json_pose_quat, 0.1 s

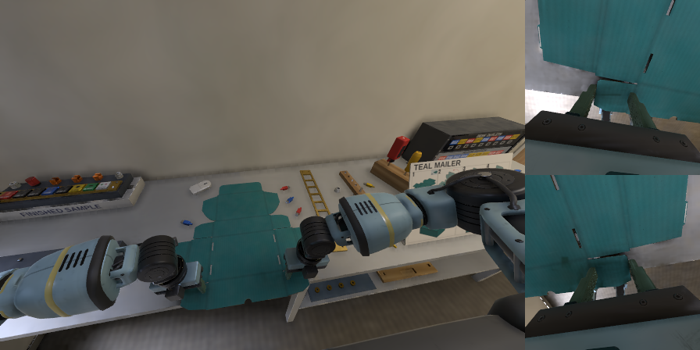R 370 -157 804, 0 8 -100, 0 -100 -8, 57. L 372 166 804, 0 -8 -100, 0 -100 8, 57. Base. Camera 164 -13 1388, 76 -12 -64, -15 -99 0
{"right": {"position": [0.370, -0.157, 0.804], "rotation": [0.041, -0.999, 0.002, 0.002], "gripper": 0.057}, "left": {"position": [0.372, 0.166, 0.804], "rotation": [0.042, 0.999, -0.002, -0.001], "gripper": 0.057}, "base": [0.000, 0.000, 0.000]}

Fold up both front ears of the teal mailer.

{"right": {"position": [0.370, -0.148, 0.825], "rotation": [0.046, -0.999, 0.001, 0.002], "gripper": 0.056}, "left": {"position": [0.372, 0.156, 0.825], "rotation": [0.047, 0.999, -0.002, -0.001], "gripper": 0.056}}
